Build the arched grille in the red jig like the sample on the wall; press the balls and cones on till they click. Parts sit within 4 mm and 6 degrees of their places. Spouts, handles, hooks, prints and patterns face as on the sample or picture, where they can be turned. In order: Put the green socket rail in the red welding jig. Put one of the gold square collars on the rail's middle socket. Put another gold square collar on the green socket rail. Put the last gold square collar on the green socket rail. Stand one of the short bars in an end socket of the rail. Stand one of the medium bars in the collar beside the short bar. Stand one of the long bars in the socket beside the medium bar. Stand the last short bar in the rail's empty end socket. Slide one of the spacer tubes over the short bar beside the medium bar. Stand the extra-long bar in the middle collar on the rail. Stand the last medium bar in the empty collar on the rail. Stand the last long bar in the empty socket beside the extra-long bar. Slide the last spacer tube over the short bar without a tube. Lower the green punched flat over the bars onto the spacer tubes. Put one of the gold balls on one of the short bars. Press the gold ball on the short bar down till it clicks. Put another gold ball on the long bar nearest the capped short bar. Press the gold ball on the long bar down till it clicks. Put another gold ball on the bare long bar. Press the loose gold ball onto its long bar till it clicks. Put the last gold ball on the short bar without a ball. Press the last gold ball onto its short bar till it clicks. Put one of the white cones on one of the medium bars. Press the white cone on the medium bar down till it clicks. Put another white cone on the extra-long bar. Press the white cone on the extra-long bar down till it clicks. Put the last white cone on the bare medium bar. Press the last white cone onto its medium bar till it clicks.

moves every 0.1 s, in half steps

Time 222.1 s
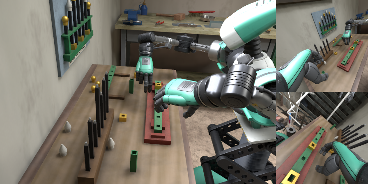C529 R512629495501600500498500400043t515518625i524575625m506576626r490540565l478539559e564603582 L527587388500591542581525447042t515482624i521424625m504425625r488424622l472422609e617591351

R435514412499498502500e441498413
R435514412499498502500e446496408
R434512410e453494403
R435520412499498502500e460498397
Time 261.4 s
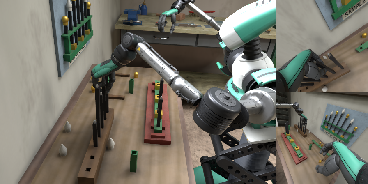C529 R539586583495591458414475456042t515518624i524575626m506576625r490541566l479539560e631594606 L470608447500600506600500494000t515464624i516442625m506456568r490460560l479460554e552586384

L502436501m500500497l500499498
L505432503m500500497r500499497l500499498
L511436505m500500497l500499498
L520444509497500501500
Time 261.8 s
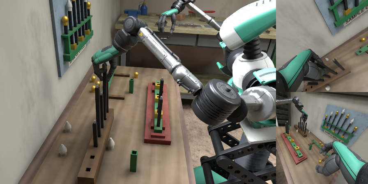C529 R539586583495591458414475456042t515518624i524575626m506576625r490541566l479539560e631594606 L472595447500600506600500494000t515464624i516442626m506456565r490459557l478459552e551581387

L532454517m500499498r500499499l500499499e504470506
L549470527
L564480532498498499500
L579488539496498500500r499498499
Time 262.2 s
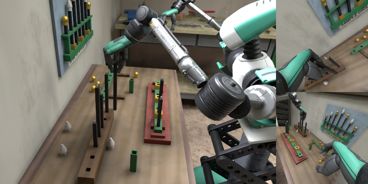C529 R539586583495591458414475456042t515518624i524575626m506576625r490541566l479539560e631594606 L482590453500600504600500495001t515464624i516442626m506455563r490458556l478458551e553577387

L587492545496498500500
L594494548
L598494550496500498500e505482504
L600494551496500498500e504474511
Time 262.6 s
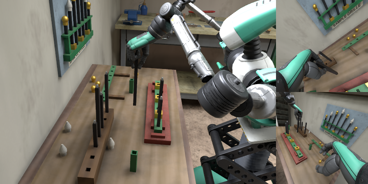C529 R539586583495591458414475456042t515518624i524575626m506576625r490541566l479539560e631594606 L502589462499600501600501495001t515464624i516442626m506455563r490457556l478458551e554574386

L596496549496498498500e502474514
L589496546
L577500538496498498500
L562496533e502472519
